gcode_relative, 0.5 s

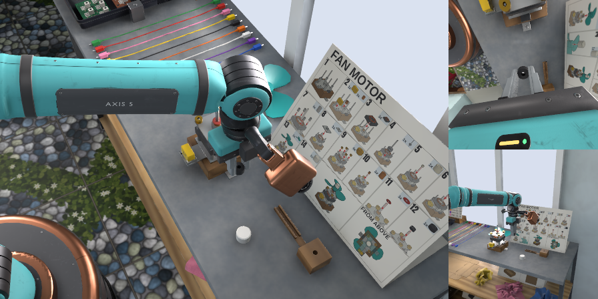R 688 -24 156, 0 -1 -100, 96 27 0, 21. Camera 542 -517 926, 13 57 -81, 97 -23 0

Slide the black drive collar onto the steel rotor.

G91 G1 X-8.5 Y99.9 Z41.7 A0.0 B0.0 C0.0 S0.0
